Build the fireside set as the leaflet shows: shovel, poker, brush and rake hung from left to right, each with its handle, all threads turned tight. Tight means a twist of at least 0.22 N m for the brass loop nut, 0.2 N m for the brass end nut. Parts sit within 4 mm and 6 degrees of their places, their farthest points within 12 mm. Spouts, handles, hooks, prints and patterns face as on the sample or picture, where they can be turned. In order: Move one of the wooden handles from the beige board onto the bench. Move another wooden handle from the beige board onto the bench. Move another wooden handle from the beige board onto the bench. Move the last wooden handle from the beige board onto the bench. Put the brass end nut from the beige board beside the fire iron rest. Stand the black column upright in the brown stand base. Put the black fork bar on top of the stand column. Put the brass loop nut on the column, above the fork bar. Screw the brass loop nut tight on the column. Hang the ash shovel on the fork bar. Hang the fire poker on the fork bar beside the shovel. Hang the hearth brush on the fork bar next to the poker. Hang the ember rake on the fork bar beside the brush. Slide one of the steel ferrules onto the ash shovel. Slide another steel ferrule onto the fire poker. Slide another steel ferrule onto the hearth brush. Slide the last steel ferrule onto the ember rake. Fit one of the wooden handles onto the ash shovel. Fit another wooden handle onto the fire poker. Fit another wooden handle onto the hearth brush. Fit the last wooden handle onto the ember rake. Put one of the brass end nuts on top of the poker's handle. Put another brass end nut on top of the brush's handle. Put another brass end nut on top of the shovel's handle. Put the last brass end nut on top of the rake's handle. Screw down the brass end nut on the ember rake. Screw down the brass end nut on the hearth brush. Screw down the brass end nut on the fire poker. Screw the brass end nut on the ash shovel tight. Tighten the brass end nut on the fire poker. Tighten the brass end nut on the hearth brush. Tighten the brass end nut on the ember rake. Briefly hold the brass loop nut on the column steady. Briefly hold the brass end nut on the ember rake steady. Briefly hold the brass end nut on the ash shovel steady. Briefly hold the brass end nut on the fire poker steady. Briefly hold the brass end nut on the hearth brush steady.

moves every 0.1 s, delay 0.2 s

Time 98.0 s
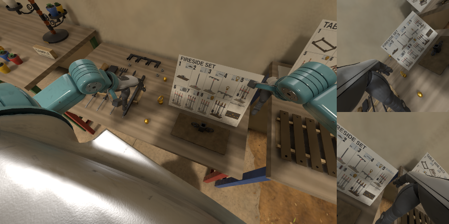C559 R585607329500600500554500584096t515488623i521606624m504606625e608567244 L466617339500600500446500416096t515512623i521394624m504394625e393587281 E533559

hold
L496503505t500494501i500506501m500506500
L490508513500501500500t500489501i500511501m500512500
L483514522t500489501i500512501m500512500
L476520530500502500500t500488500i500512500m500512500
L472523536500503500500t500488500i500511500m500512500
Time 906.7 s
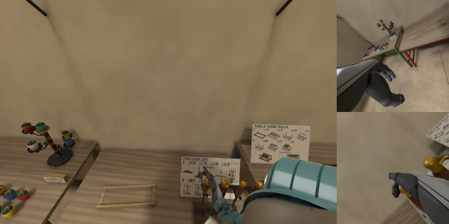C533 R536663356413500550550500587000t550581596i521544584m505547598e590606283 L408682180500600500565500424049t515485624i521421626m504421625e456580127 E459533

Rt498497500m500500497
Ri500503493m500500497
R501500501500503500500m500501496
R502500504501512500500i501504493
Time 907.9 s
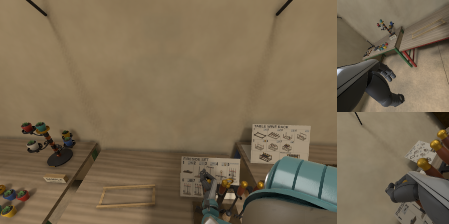C533 R541662362450500587587500550000t535565602i520539566m506539564e576615272 L408682180500600500565500424049t515485624i521421626m504421625e456580127 E459533

R508500503500527500500t499501499e466509510
R509500502500528500500t498501499i501508493m499504499e462508512
R509500501501528500500
R509501500501527499500i500506493
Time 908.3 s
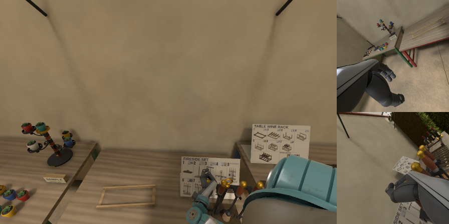C533 R546662365484500599599500516000t535565602i521541565m506540563e563620273 L408682180500600500565500424049t515485624i521421626m504421625e456580127 E459533

R507501500500524499500t499501499
R503501500500515500500m500501498
R499501500i500505493
hold
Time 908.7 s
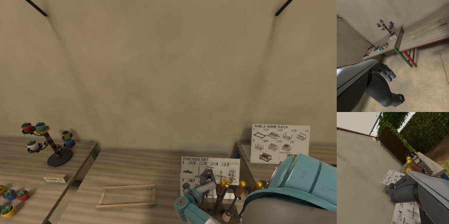C533 R552662366520501598598500480000t534565602i521543565m505542564e548622279 L408682180500600500565500424049t515485624i521421626m504421625e455580127 E459533

Rm500500498
R497501500501500499500
R494501500501493499500i500505492
R492501500502486499500m501500498
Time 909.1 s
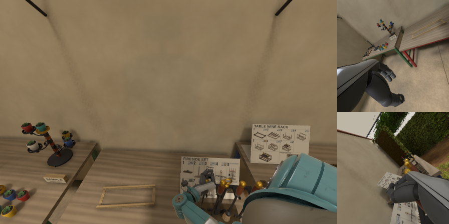C533 R552662365524502597597501476000t534565602i521543565m505542564e546622280 L407682180500600500565500424049t515485624i521421626m504421625e455580127 E459533

R492501499502483500500
R492501498501482500500m501499498
R492501498501481500500i500504492m500499499
R492501497502480500500
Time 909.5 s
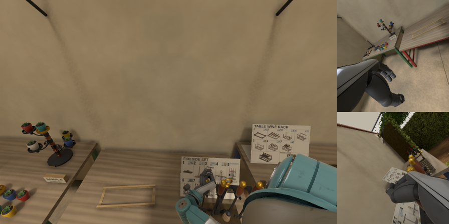C533 R549662366507501600600500493000t534565602i521543565m506541564e553621276 L408682180500600500565500424049t515485624i521421626m504421625e456580127 E459533

R493501496502480500500
R494502496501483500500i500504491e526493501
R496502497501489500500e516496503
hold
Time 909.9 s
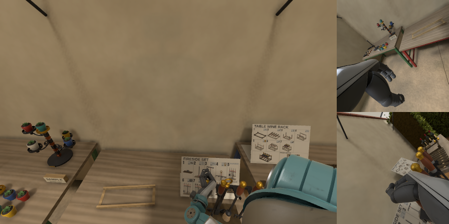C533 R545662365480501598598501520000t534565602i521543565m506540564e564620272 L408682180500600500565500424049t515485624i521421626m504421625e456580127 E459533

Rt500502500
hold
Rt501501500i500499500m500500501
Rt508505498i500498517m500498510
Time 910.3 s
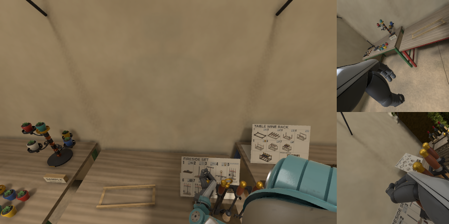C533 R544662364472501596596500528000t534565602i521543565m506540564e568618273 L408682180500600500565500424049t515485624i521421626m504421625e456580127 E459533

Rt519516492i503524548m499510542
Rt522527483i506576546m499558561
Rt513532475i506596516m498607531
Rt503525477i503571488m500601493
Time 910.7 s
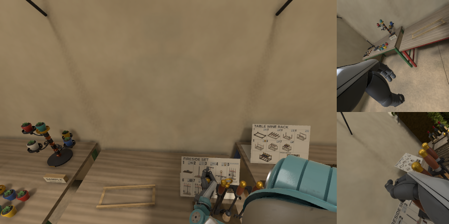C533 R544663364472501596596500528000t549574599i522550602m506541593e568618272 L408682180500600500565500424049t515485624i521421626m504421625e455580127 E459533

hold
Rt498505493i500510491m501513490
Rt499501499i499494503m500494505
Rt499500501i498469511m500473515
